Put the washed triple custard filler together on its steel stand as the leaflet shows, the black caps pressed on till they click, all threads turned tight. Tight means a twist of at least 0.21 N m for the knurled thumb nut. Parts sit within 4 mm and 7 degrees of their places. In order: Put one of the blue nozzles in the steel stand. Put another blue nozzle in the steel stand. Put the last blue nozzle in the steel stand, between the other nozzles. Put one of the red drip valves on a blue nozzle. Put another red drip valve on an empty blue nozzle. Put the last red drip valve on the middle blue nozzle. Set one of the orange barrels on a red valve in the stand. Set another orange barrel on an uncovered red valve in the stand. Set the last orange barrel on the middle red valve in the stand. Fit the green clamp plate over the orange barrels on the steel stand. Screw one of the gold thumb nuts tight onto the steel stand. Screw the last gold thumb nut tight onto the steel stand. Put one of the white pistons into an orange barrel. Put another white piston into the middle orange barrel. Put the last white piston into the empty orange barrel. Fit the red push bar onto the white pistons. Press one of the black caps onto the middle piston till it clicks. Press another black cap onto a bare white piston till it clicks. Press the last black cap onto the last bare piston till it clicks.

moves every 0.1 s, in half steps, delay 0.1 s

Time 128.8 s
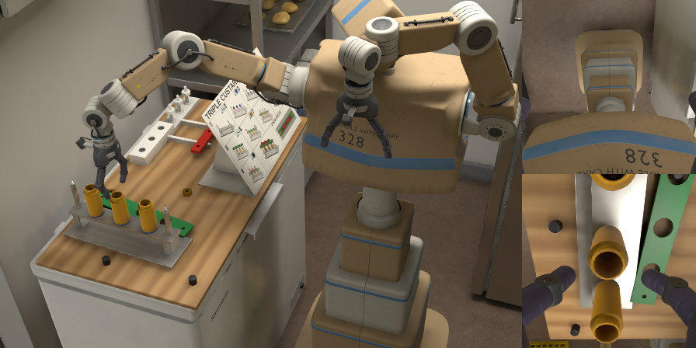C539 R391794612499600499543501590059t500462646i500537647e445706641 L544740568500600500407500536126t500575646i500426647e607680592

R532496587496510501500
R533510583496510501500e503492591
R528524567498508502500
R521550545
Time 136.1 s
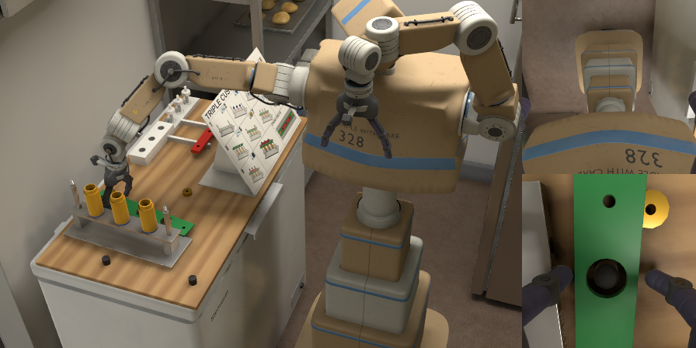C539 R377837646483598511550499586060t500462646i500538646e433733653 L544740568500600500407500536126t500575646i500426647e607681592

R475500519503500507500
R482500519503500507500
R495498515
R505496513
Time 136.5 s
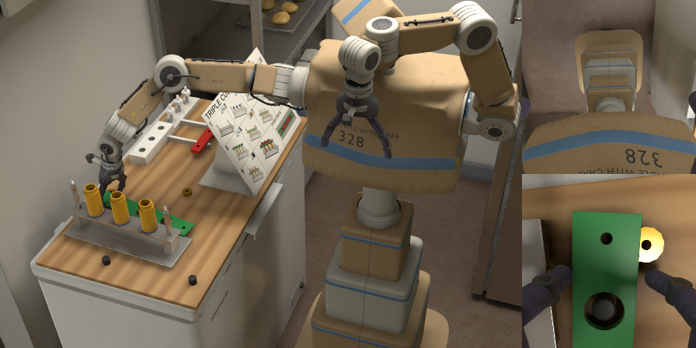C539 R373838649479597513550500586060t500461646i500538646e433735653 L544740568500600500407500536126t500575646i500426647e607681592

R510494512
R510494512
R509496508
R507496504
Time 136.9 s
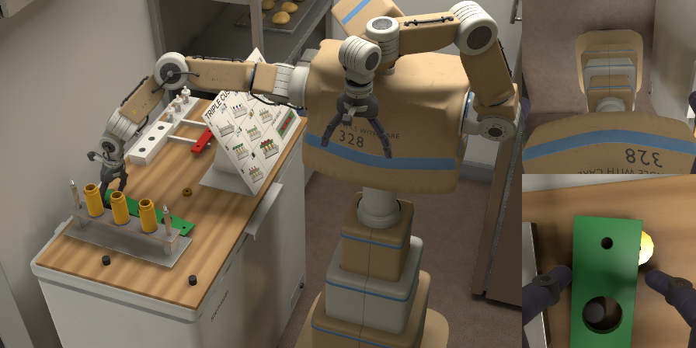C539 R374838651479597512550500586060t500461646i500538646e433734655 L544740568500600500407500536126t500575646i500426647e607681592

R507494497500504500500
R512490490498506498500
R529490480495506493500
R545490471492502488500
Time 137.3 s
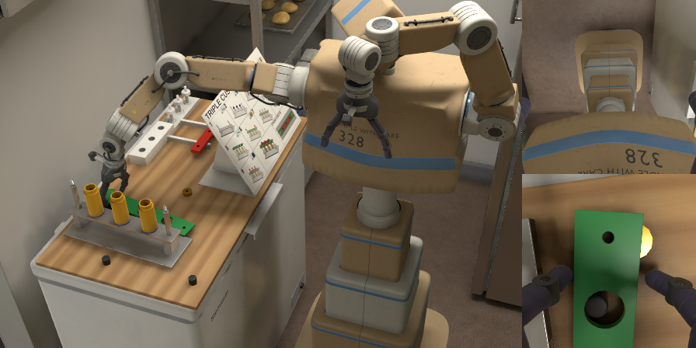C539 R376837649481598512553500585060t500461646i500538646e433733655 L544740568500600500407500536126t500575646i500426647e607681592

R556490469493500486500
R555490471493500486500
R553492471492500488500
R551496472492500488500
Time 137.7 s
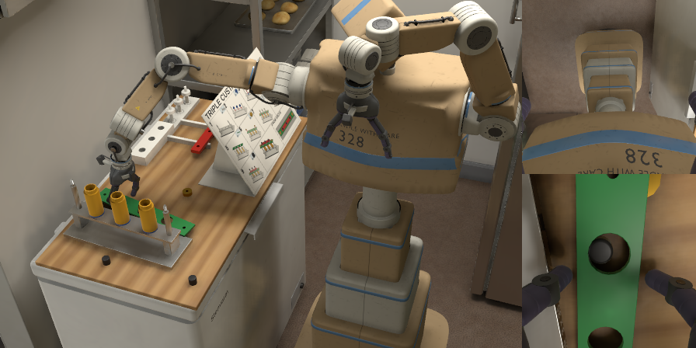C539 R387836642490599507553500585060t500461646i500538646e434729657 L544740568500600500407500536126t500575646i500426647e607681592

R549496474492500488500
R547496473492500488500
R542496478494500490500
R537498481496500491500
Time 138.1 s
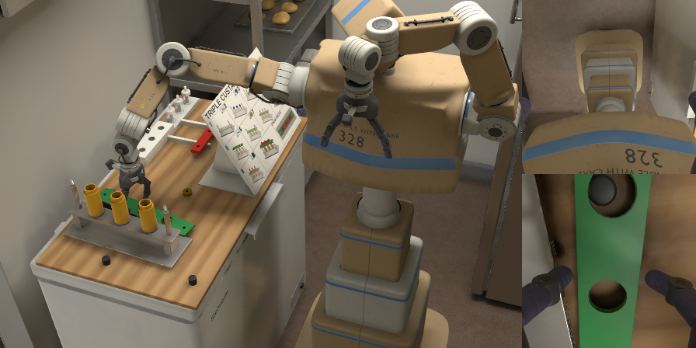C539 R396837636497600502553500585060t500461646i500538646e435728658 L544740568500600500407500536126t500575646i500426647e607681592

R522496491497500495500
R509496498
hold
hold
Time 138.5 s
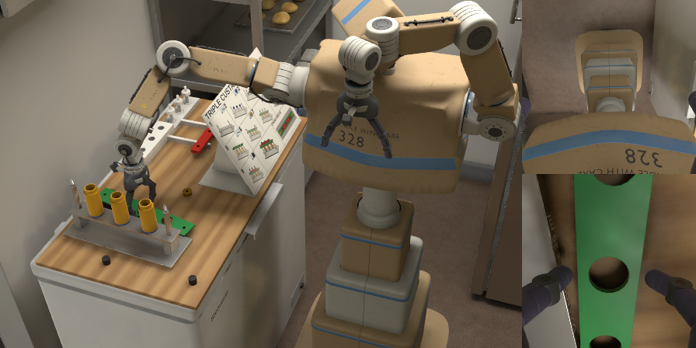C539 R399837635500600500553500585060t500461646i500538646e435728659 L544740568500600500407500536126t500575646i500426647e607681592

R505498503
R509498504
R507500504
R505504503
R503506503
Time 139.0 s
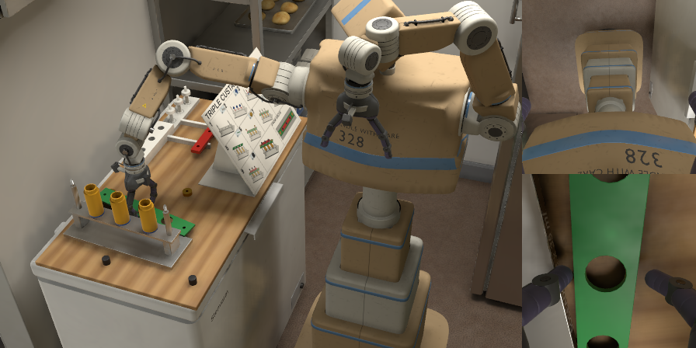C539 R399837635500600500553500585060t500461646i500538646e435728659 L544740568500600500407500536126t500575646i500426647e607681592

R503504503
R502500500
hold
hold
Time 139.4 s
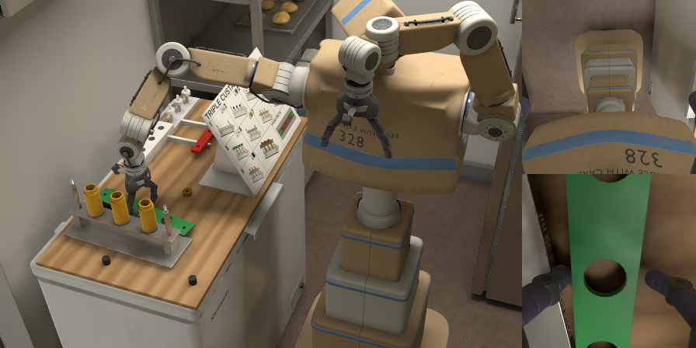C539 R399839635500600500553500585060t500461646i500538646e434729659 L544740568500600500407500536126t500575646i500426647e607681592

R503496503
Rt500505500i500495501
hold
Rt500501500i500495500
Ri500495500
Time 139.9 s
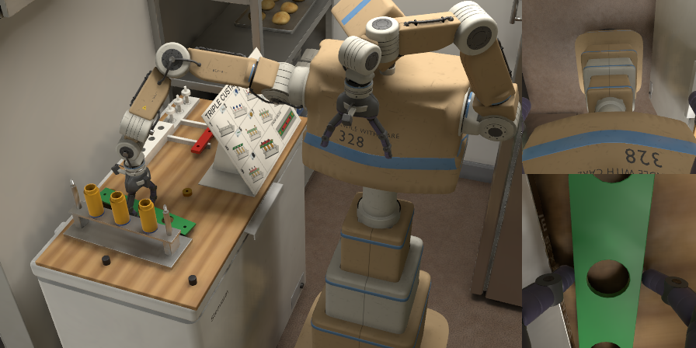C539 R399839635500600500553500585053t500465646i500534647e434729659 L544740568500600500407500536126t500575646i500426647e607681592

Rt500501499i500498499
Rt500511498i500487497
Rt500520496i500475493
Rt500524494i500468489
